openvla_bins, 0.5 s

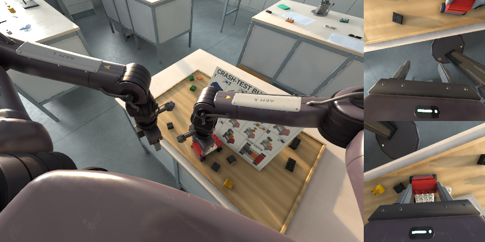R 76 111 644, 0 56 83, -50 -71 49, 63. L -112 74 577, 0 56 83, 50 71 -49, 74. Base. Head 21 55. Camera 686, 0 -56 -83

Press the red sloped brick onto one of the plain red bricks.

129 129 128 128 128 128 118 129 129 127 128 128 128 171 128 128 128 128 128
